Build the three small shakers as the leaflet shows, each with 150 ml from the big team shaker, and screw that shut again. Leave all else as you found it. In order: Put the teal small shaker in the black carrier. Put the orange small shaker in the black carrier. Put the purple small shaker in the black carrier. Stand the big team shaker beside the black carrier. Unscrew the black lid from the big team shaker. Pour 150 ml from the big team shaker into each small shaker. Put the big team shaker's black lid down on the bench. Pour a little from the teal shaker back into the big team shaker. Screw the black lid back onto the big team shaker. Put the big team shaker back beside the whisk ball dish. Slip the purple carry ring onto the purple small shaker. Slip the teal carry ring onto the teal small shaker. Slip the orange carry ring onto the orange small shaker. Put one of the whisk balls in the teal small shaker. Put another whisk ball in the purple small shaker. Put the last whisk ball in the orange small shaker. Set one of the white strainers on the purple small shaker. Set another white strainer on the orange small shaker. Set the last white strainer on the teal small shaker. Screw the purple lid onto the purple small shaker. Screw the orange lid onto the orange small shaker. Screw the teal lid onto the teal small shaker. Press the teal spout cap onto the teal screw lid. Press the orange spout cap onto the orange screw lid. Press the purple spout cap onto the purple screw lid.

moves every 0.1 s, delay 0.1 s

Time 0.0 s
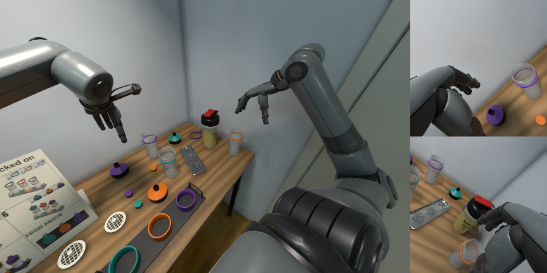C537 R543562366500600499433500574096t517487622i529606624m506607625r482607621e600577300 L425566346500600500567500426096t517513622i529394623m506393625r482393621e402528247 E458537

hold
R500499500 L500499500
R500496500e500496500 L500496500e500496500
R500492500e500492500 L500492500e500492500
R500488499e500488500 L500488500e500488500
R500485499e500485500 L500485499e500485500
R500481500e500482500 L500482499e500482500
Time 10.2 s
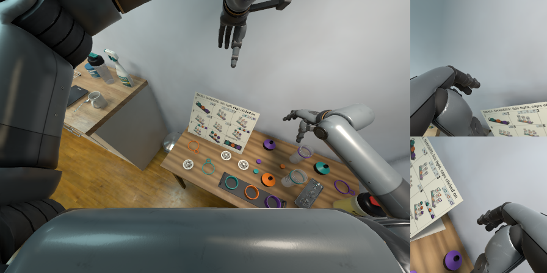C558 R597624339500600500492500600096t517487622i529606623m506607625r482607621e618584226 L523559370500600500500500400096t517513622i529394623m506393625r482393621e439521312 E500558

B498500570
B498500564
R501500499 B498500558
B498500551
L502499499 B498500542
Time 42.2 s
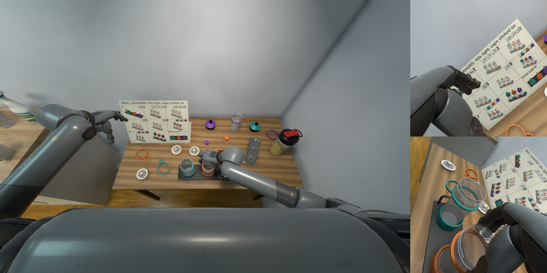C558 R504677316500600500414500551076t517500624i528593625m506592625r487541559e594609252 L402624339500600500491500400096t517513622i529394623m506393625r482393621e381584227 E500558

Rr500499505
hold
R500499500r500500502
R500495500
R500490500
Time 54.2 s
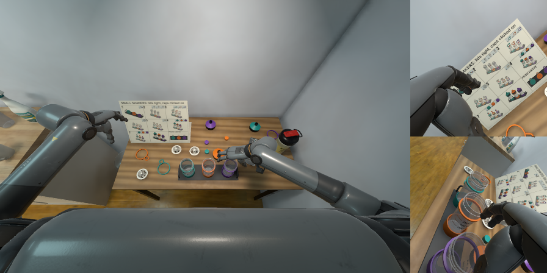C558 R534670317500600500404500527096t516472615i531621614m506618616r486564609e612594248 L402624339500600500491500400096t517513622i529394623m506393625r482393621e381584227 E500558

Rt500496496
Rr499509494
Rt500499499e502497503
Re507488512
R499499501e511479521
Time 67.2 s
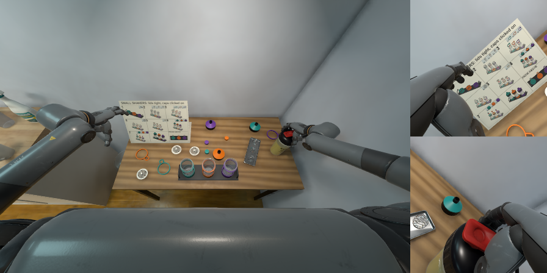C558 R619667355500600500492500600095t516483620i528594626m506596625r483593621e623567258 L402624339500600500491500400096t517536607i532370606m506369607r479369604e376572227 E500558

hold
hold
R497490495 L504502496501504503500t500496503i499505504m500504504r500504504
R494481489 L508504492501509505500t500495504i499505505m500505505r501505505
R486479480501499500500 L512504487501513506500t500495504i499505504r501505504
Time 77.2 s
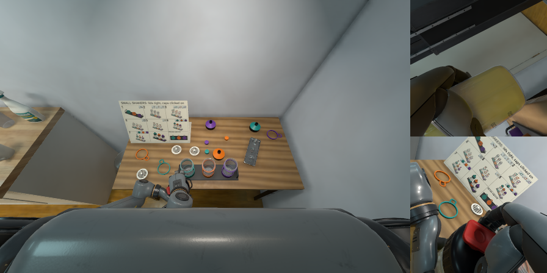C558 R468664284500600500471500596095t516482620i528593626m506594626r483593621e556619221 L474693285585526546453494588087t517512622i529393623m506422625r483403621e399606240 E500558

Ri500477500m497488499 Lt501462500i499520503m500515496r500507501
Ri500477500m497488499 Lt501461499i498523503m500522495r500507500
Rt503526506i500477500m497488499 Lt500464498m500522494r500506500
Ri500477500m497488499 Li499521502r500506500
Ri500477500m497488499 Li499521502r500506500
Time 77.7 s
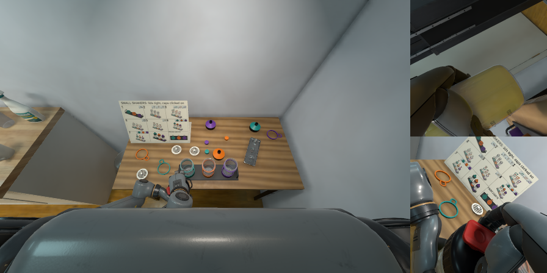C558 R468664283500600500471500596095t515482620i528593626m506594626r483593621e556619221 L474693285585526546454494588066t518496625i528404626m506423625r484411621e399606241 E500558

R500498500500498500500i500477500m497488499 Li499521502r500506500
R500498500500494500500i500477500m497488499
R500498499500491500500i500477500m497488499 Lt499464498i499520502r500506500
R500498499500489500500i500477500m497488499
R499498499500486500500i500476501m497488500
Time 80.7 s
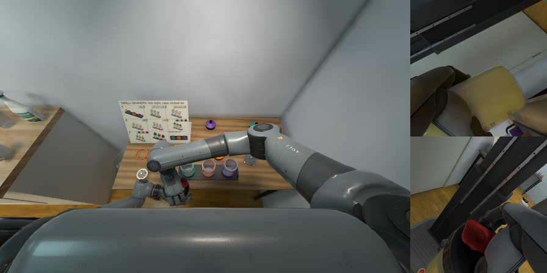C558 R471663281499600498534499406095t516482620i528593626m506594626r483593621e542587301 L474693286585526546453495588067t517499625i528406626m506424625r484417621e399606241 E500558

R500498502501498499500t501525506i500477501m498487500 Li501518502r498503500
Ri500477500m498487500 Li501518502r498503500
Ri500476500m498487499 Li501518502r498502500
R499499502502502500500t501523506i500479501m499488500 Li501518502r498502500
Rt500510503i500491501m499495500 Li501518502r498502500
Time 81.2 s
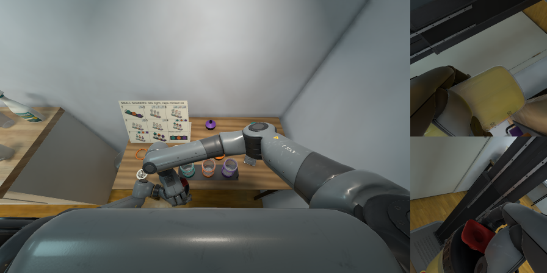C558 R471663281500600498541498409095t516482620i528593626m506595626r483593621e540586301 L474693286585526546453495588067t517498625i528406626m506424625r484418621e399606241 E500558

Rt501500500i500501500m500501500 Li501518502r498502501
Rt500499499r500501500 Li501518502r498502501
Rt500497498i500500501m500501500r500502500 Li502518502r498503501
Rt500497498i500500501m500501500r500503500 Li502518502r498503500
Rt500496497i500501500m500503500r500505500 Li502518502r498503500
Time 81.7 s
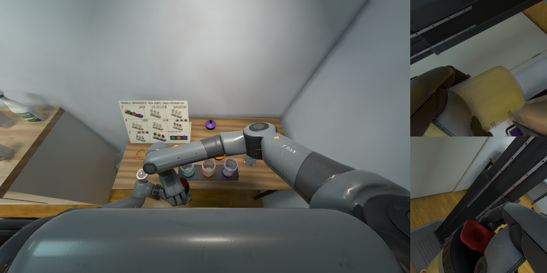C558 R471663281499600499540499409096t516481619i528597626m506597626r483593621e540586301 L474694285585526546454495588067t518498625i528405626m506424625r484417622e399606241 E500558

Rt501493496i501514494m500516495r499511500 Lt498464499i502518502r498503500
Rt501495498i502517491m500517494r498517496 Li502518502r498503500
R500500501t501498500i502516492r498516495 Lt498464499i502518502r498503500
Rt500501500i501506497r499510496 Li502518502r498503500
R500495500t500504501i500500501 Li502518502r498502500
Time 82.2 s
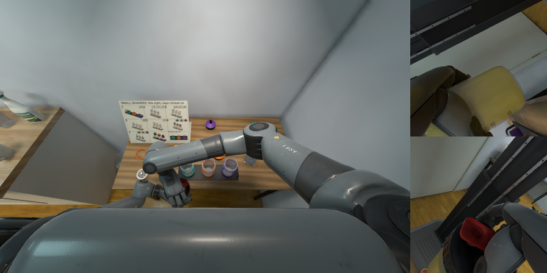C558 R470663282499600500540500408096t517475616i530615618m506614621r482611618e540586301 L474694285585526546454494588066t517498625i528406626m506424625r484417621e399606240 E500558

R500487500 Li502518502r497502501
R500474502500505499500i500498501 Li502518502m500518495r497502501
R499462504500513499500 Li502517502r497503500
R499469504500527500500 Li502517502r497503500
R500487501500540500500 Li502517502r497503500
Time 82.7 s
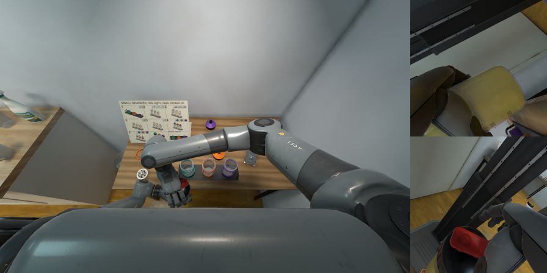C558 R470652283500600500531500405096t517479617i530614619m506615620r481615616e544584304 L474694286585526547453494588066t517498625i528406626m506424626r484416622e399606240 E500558

R501498500500547500500 Li502517502r497502501
R501500500500549501500 Li503517502r497502501
R501500500500550501500 Li503517502r497503500
R501500500499549501500 Li503517502r497503500
R501501499499549501500 Li503517502r497503500
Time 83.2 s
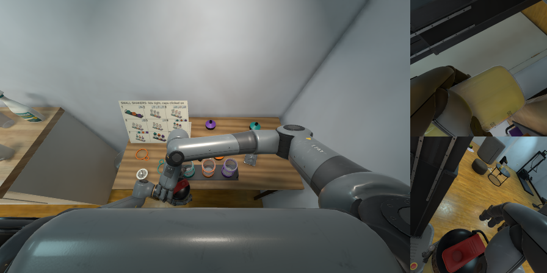C558 R470648283501600500441501419096t517479617i530614619m506615620r481615616e571591298 L474694285585526547453494588066t517498625i528406626m506424626r484416622e399606240 E500558

R501501499500549500500 Li503517502r497503500
R500500498501549500500 Li503517502r497503500
R500500498501549501500e517536446 Lt499465499i503517502r497503501
R500501498501549501500 Li503517502r497502501
R501501498501549500500 Li503517502r497503501
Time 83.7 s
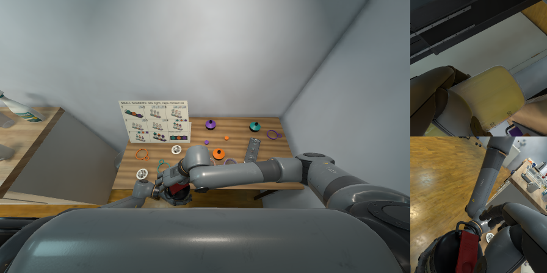C558 R470649283501600499401501490096t517479617i530614619m506615620r481615616e582603280 L474694285585526547453494588066t517498625i528406626m506424626r484416621e399606240 E500558

R500500498501549500500 Li503517502r497503500
R500501499501549500500 Li503517502r496503500
R500501499501549500500 Li503517502r497503500
R500501498501549499500 Li503517502r497503500
R499514500501540499500e468509466 Li503517502r497503500
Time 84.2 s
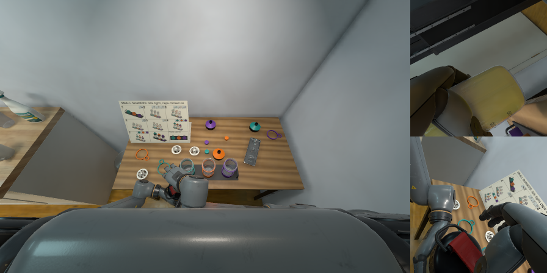C558 R470649283499600499433500574096t517479617i530614619m506615620r481615616e573619247 L474694286585526547453494588066t517497625i528406626m506424626r484416622e399606241 E500558

R497532502501527499500e479504482 Li503517502r497503500
R498536502501514499500e489501492 Li504517502r497503500
R500528501 Li504517502r497503501
R501515500 Li504517502r497503501
R501505499 Li504517502r497503501
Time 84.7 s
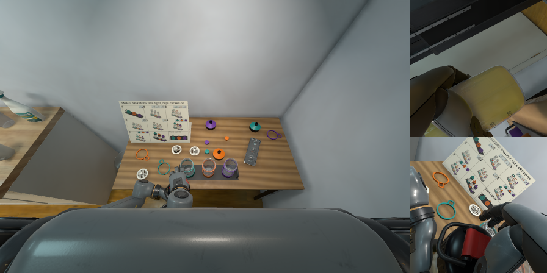C558 R469662284500600500471500596096t517479617i530614619m506615620r481615616e563621236 L474694285585526547453494588066t517497625i528406626m506424626r484416621e399606240 E500558

Li504516502r496503500
Li504516502r496503500
Ri500499501m500499501r500499501 Li504516502r496503500
Rt500506504i499493504m500493504r501494504 Li504517502r496503500
Rt500511506i499488506m500488505r501488505 Li504516502r496503500
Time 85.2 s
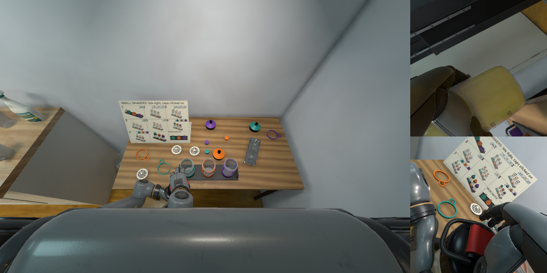C558 R469663284500600500471500596096t517479617i530614619m506615620r481615616e563621237 L474694286585526547453494588066t517497625i528406626m506424626r484416622e399606241 E500558

Rt500506503i499487505m500487503r501487504 Li504516502r496503500
R500501500t500493496i499488502m500488501r501489501 Li504516502r497503500
Ri499490500m500488500r501489500 Li504517502r497502501
Ri499489499m500488500r501488500 Li504517502r497502501
Rt501500500i500499500m500499500r501493500 Li504516502m500517495r497503500
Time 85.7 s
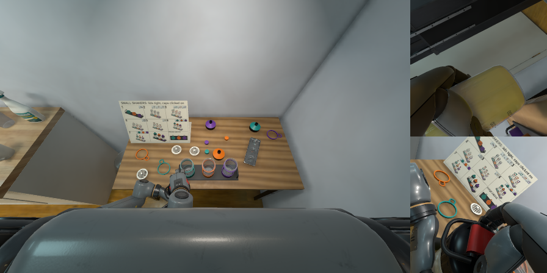C558 R469663284500600500471500596096t516476617i528596625m506597624r483598621e563621237 L474694285585526546454494588066t517497625i528406626m506424626r484416621e399606241 E500558

Rt500512504i500494501m500499500r500496500 Lt499465499i504516502r496503500
Rt500529508i499486501m500495500 Li505516502r496503500
Rt500543507i498475499m500487499r500498500 Li505516502r496502500
Ri498474499m500487499 Li505516502r496502500
Rt501539503i497468497m500482498r500496500 Li505516502r496502500
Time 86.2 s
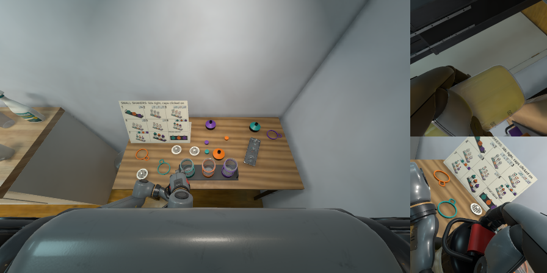C558 R469663284500600500471500596092t517485620i528594625m506594625r484590621e563621237 L474694286584526547453494588066t517497625i528406626m506424626r484417621e399606241 E500558

Rm500480498 Li505516502r497502501
Rt502537503 Li505516502r497502501
Rr500494500 Li505516502r496502501
R500500501501492501500 Li505516502r496503500
R500500501501480501500 Li505516502r496503500
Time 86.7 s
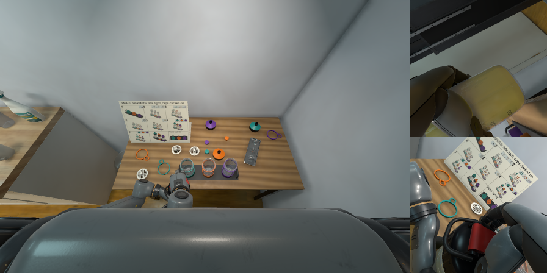C558 R469663284500600499471501596092t516487621i528595624m506595625r484587621e563621236 L474694286585526547453494588066t517497625i528406626m506424626r484416622e399606241 E500558

R499500501501467501500 Li505516502r496503500
R499500501501456501500e534489546 Li505516502r496502500
R499499501501451501500 Li505516502r496502500
R499499501500449501500t500536503i497466497r500494500 Li505516502r496502500
R498499500500449501500e517465573 Lt497465499i505516502r496502500
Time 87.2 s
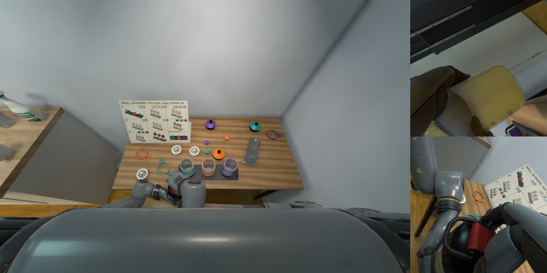C558 R468663283501600500419501559092t518486621i528595624m506595625r484586621e577616255 L474694286585526547453494588066t518497625i528406626m506424626r484417622e399606241 E500558

R498499499500449501500 Li505517502r497502500
R499499499500450500500 Li505517502r497503500
R500499500499451500500 Li505516502r497502501
R501499500499451500500t498535503i497465497m500479498e467443562 Li505516502r497502501
R501499501500452499500e459453545 Li505516502r497502500
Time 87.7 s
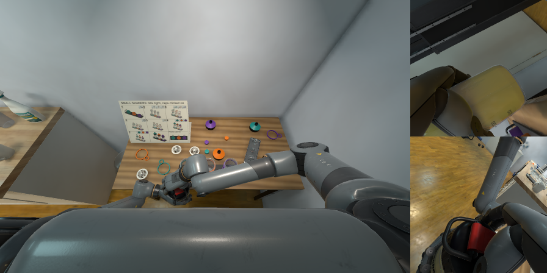C558 R468663282500600501405500469092t518486621i528595624m506595625r484586621e577593294 L474694286585526547453495588066t518498625i528406626m506424626r484417621e399606241 E500558

R501500500500451498500 Lt496465499i505516502r496502500
R501500500500450498500 Li505516502r496502500
R502499500500449499500 Li505516502r497502500
R502499500501449499500t497534503 Li505516502r497502500
R502499501501449498500 Li505516502r497502500
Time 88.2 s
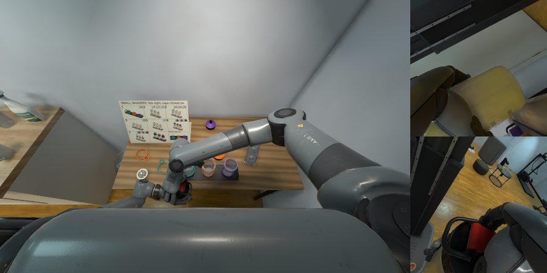C558 R469663282498600499467499405092t518486621i528595624m506595625r484586621e555578308 L475694286585525547453495588066t518498625i528406626m506424626r484417622e400606241 E500558

R501500501502449498500 Li505516502r497503500
R500500501502454499500 Li505516502m500517496r497502501
R500500501502463499500t498533503i497465497 Li505516502r497502501
R501498501501476499500e481500494 Li505516502r497502500
R501496501501489499500e494504496 Lt496465499i505516502r496503500
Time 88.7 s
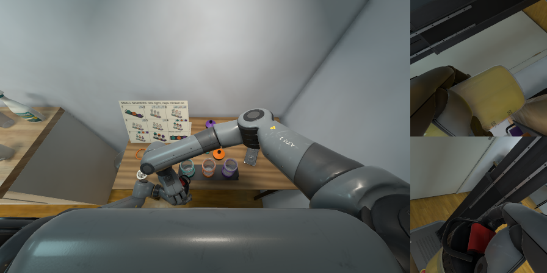C558 R470662282499600499550499413092t516487621i528595624m506595625r484586621e534577305 L474694286585525547453495588066t518498625i528406626m506424626r484416622e400606241 E500558

R501495502e500503498 Li505516502r496502500
R500493501e501498501 Li505516502r497503500
R499493501t500531503r500495500e501498501 Li505516502r497502500
Li505516502r497502500
Li505516502r497502501
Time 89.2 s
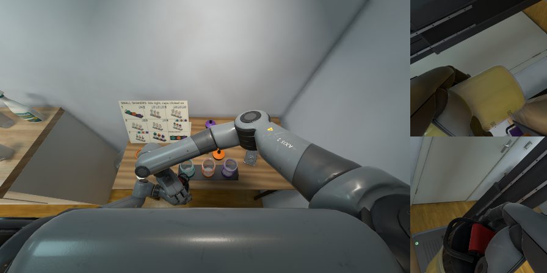C558 R470660282500600499558499419092t515487621i528595624m506595625r484586621e533578304 L474694286585526546453495588066t517498625i528406626m506424626r484417621e399606241 E500558

Li505516502r497502501
Li505516502r497502500
R500496501 Li505516502r496503500
R499490500t501531503 Li505516502r496503500
R499486500 Li505516502r497502500
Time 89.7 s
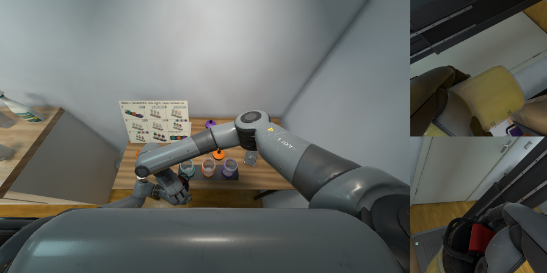C558 R470659282500600499558499418092t515487621i528595624m506596625r484586621e533578304 L474694286585526546453495588066t517498625i528406626m506424626r484417622e399606241 E500558

R500484501 Li505516502r497502500
R500487500500510500500 Li505516502r496503500
R500494500500527500500 Li505516502r496503501
R501499500500540500500e534505506 Li505516502r496503501
R502500500500544500500 Lt499465499i505516502r496503501
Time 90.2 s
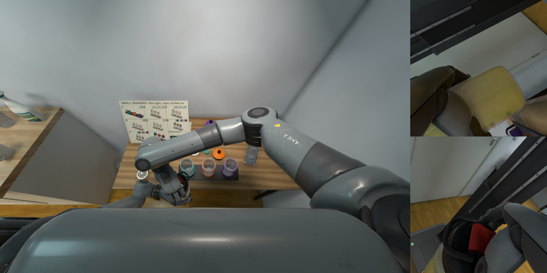C558 R470653282500600500541500409092t516487621i528595624m506595625r484586621e539577307 L475694286585526546453494588066t516497625i528406626m506424626r484416621e399606241 E500558

R501499500500544501500t502531503i497464497 Li505516502r496503500
R501499500500544501500 Li505516502r496503500
R501500500499544501500 L497498500500498501500i505516502r496503500
R500500499499544501500e540504493 L491497502499495503500i505516502r496503500
R500500499500544500500 L485497504497492504500i505516502r496503500
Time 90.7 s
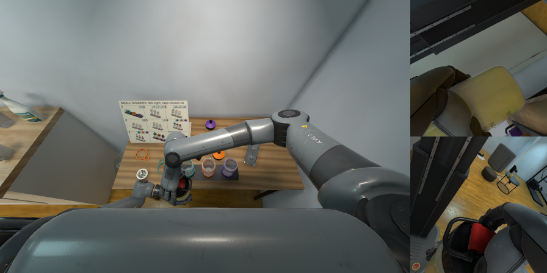C558 R470653283500600500460500408092t517487621i528595624m506595625r484586621e561580307 L474693286584526548452493588066t516497625i528406626m506424626r484415621e398605240 E500558

R501500499500544501500 L480496507496489505500t500465499i505516502r496503500
R507499498500536501500 L479496507496488506500i505516502r496503501
R518499498500524501500 L479495507496487506500i505516502r496503501
R530500499500516501500 L480494506495487506500i505516502r496503501
R540501499500516501500 L480494506494488506500i505516502r496503500
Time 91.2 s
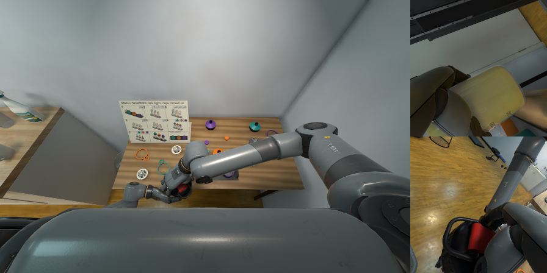C558 R474653282500600500411500455092t517487621i528595624m506595625r484586621e581585299 L463692290570537561436494577066t516497625i528406626m506424626r484415622e393600233 E500558

R544502499501517500500 L483494505493490507500t500465499i505516502r496503500
R545504499501517499500 L489493502491494509500i505516502r496503500
R542509499500518500500 L494492501490497509500i505516502r496503500
R538517500500518500500 L498491500489499509500i505516502r496503500
R537523500500517500500 L500491500489500509500i505516502r496503500
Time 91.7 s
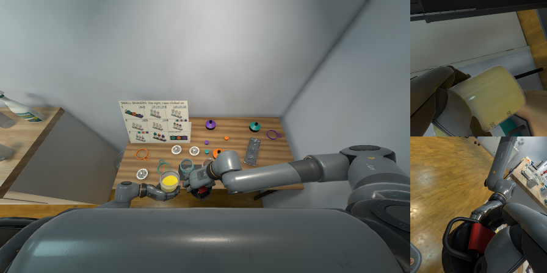C558 R496655282500600500401500487092t517487621i528595624m506595625r484586621e605584279 L455690293554555564426494567066t516497625i528406626m506424626r484416621e386592231 E500558

R536526500500518499500 L501490501489500509500t501465499i505516502r496503501
R536527500500518499500 L501490502488500509500i505516502r496503501
R536527500501517500500t499532503m500480499r500496500 L502489502488500510500i505516502r496503501
R536526500501518500500 L503488503489500510500i505516502r496503500
R536526500500518500500 L503488503489500509500i505516502r496503500
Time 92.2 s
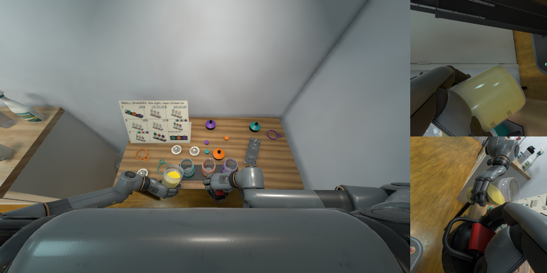C558 R516668283500600500402500520092t517487621i528595624m506595625r484586621e617584255 L455686293541576550427495568066t517497625i528406626m506424626r484416622e380583243 E500558

R536527500500518500500 L502489503490500508500i505516502r496503500e498485531
R535527500501518500500 L501491502492500506500i505516502r496503500e500488525
R531523499501516499500 L500494501494500504500t502459495i498522500m500518494r500506499e501493516
R524518499500512499500 Le501497507
R515511500500508500500 L500498499t502460494i498522499m500519493r500506499
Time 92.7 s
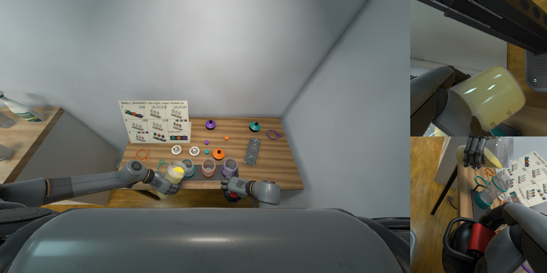C558 R534682283500600500414500551092t517487621i528595624m506595625r484586622e618585232 L456682293530588537427496568063t517496625i528407626m506424626r484417621e378576256 E500558

R506504501 Lt502460493i499521499m500521493r500506500
Lt502460492i499520498m500522493
R500500500 Lt502459492i499520498m500524493r500506500
L500498500t502459491i498521498m500525493
Lt501458490i498521497m500527492r500506500
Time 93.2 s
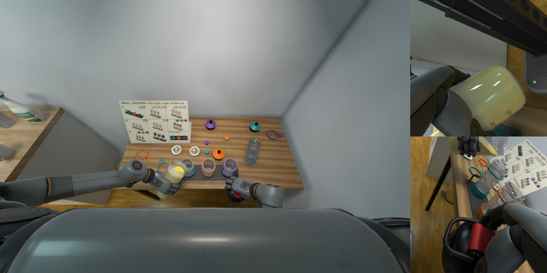C558 R538685283500600500418500557092t516487621i528595624m506595625r484586622e617585228 L456683293530588537427497569053t519491623i527417625m506426626r485421620e379576257 E500558

hold
Lt501457490i498521497m500527492
hold
hold
Lt501456490m500528491r500506499
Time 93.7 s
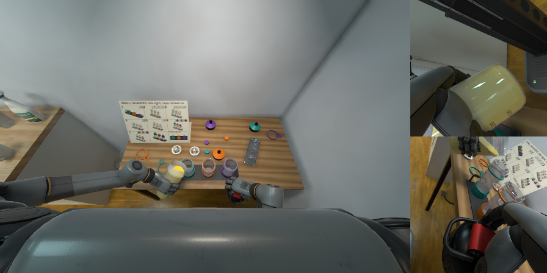C558 R538685283500600500418500557092t516487621i528595624m506595625r484586622e617586228 L456682294530588537427497569051t519491622i527419624m506428627r485423621e379576257 E500558

hold
hold
L501495500497500502500
L501493501495500504500
L500492501494500505500
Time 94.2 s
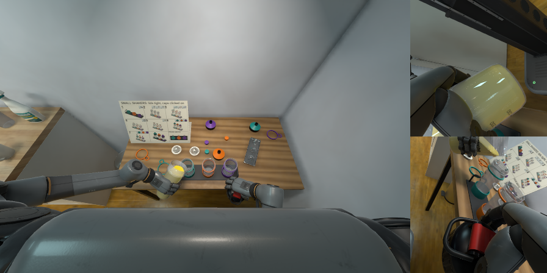C558 R538685283500600500418500557092t516487621i528595624m506595625r484586622e617586228 L456682293529589535427497569051t520491622i527419624m506428627r485423620e379576258 E500558

L499493499494500506500
L499493498494500506500
L499493497493500505500
L499492498493500505500
L499493498494500505500
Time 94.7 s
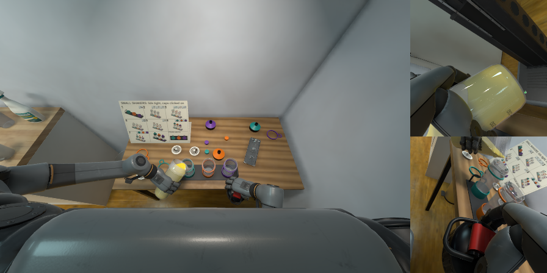C558 R538685283500600500418500557092t516487621i528595624m506595625r484586622e617586228 L455679292519595523428498569051t520491622i527419624m506428627r485423620e380571267 E500558

L499494499496500504500
L500495499497500502500
L500496500498500501500
hold
L500497499499500501500
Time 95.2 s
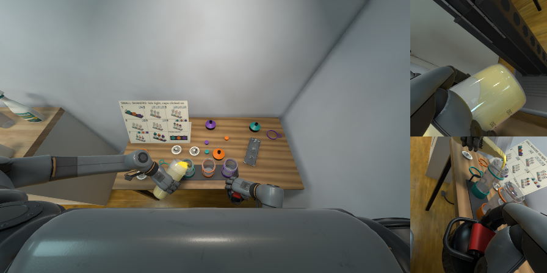C558 R538685283500600500418500557092t516487621i528595624m506595625r484586622e617586228 L455677292514598517428498569051t520491622i527419624m506428627r485423620e381570269 E500558

hold
hold
hold
hold
hold
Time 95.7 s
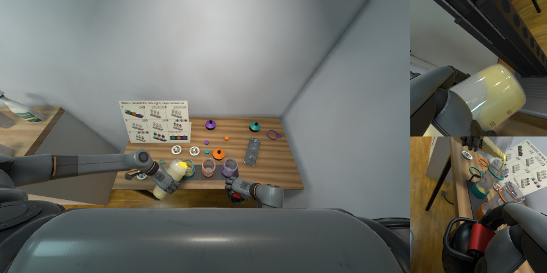C558 R538685283500600500418500557092t516487621i528595624m506595625r484586622e617586228 L455677292513598516428498569051t520491622i527419624m506428627r485423620e381570270 E500558

Rt501532503r500496500 L500496499498500501500
L499495499497500502500
L500496500498500502500
hold
L500497500499500501500
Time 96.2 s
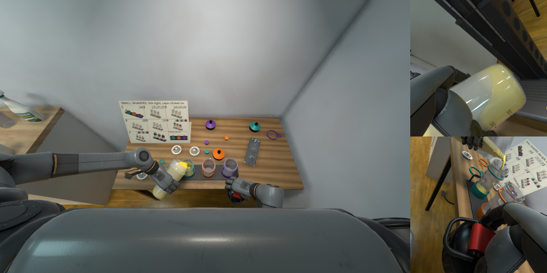C558 R538685283500600500418500557092t517487621i528595624m506595625r484586622e617586228 L455676292511598514428499569051t520491622i527419624m506428627r485423620e381569271 E500558

hold
hold
L500497499499500501500
hold
hold
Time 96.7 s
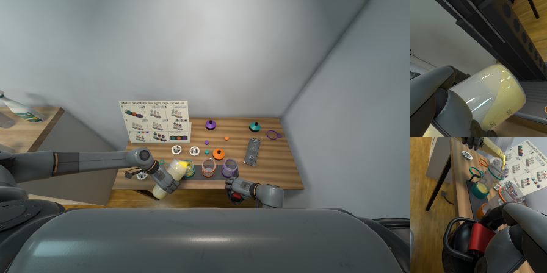C558 R538685283500600500418500557092t517487621i528595624m506595625r484586622e617586228 L454676292510599512428499569051t520491622i527419624m506428627r485423620e381569272 E500558

hold
hold
hold
L500497500499500501500
L500496500498500502500
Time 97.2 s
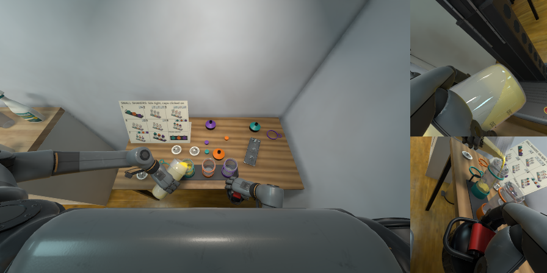C558 R538685283500600500418500557092t517487621i528595624m506595625r484586622e617586228 L454676292509599512428499569051t520491622i527419624m506428627r485423620e381569272 E500558

hold
hold
hold
hold
hold
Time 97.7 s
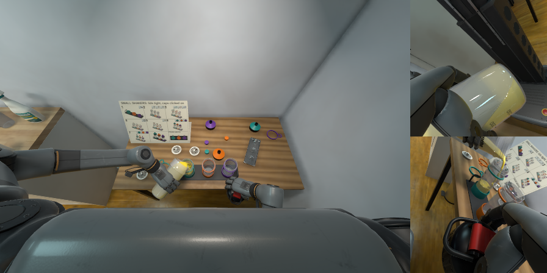C558 R538685283500600500418500557092t517487621i528595624m506595625r484586622e617586228 L454675292508599510428499569051t520491622i527419624m506428627r485423620e382568273 E500558

hold
hold
hold
hold
hold
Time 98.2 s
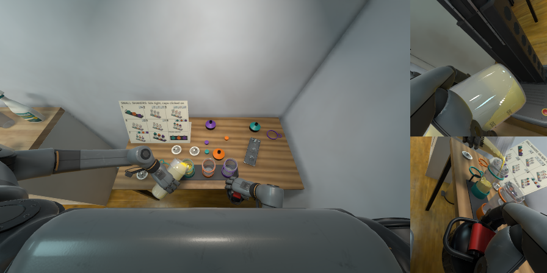C558 R538685283500600500418500557092t517487621i528595624m506595625r484586622e617586228 L454675292508599510428499569051t520491622i527419624m506428627r485423620e382568273 E500558

L500502499503500497500
L501505500506500494500
L501507500508500493500
L501507501510500493500
L501506501508500494500
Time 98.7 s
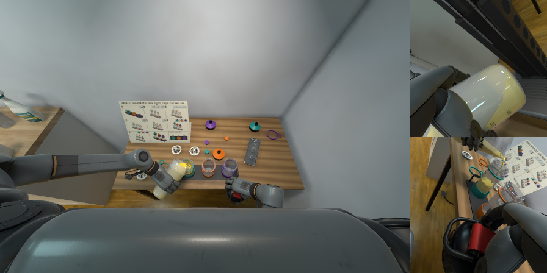C558 R538685283500600500418500557092t517487621i528595624m506595625r484586622e617586228 L455677292515597517428499569051t520491622i527419624m506428627r485423620e381570269 E500558

L501504501506500495500
hold
hold
hold
hold
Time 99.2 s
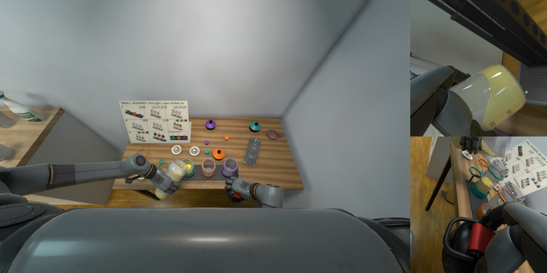C558 R538685283500600500418500557092t517487621i528595624m506595625r484586622e617586228 L456680293522594526428498569051t520491622i527419624m506428627r485423620e379572264 E500558

hold
R505500500500505500500 L508496499
R511500500500511500500 L518493500
R516500499500515500500 L527492499499500501500
R518500499501517500500 L531492499498500502500
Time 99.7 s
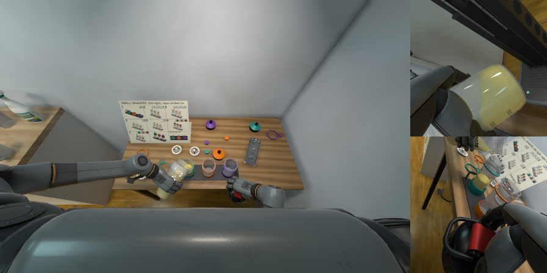C558 R541685283500600499423500564092t517487621i528595624m506595625r484586622e616586223 L459679293522594526428498569051t520491622i527419624m506428627r485423620e381572266 E500558

R516500499501514499500 L533494499498500502500
R512500499500510499500 L533497500498500502500e517507526
R506500500500506499500i497465498r499497500 L533500500498500501500e520509526
L531502501498500501500
L525502500498500501500
